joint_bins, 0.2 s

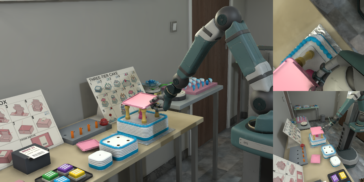R joints 91 22 123 -9 168, 45 -582 937, 11 -98 -17, -16 15 -98, 0, tips 15 38 124, 25 52 125, 6 53 125. Torso joints 570. Base. Camera 1219 471 1413, -69 -68 -25, -69 72 -5

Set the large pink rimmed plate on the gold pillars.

128 130 128 126 128 0 128 128 128 128 128 128 128 128 128 128 128 128 128
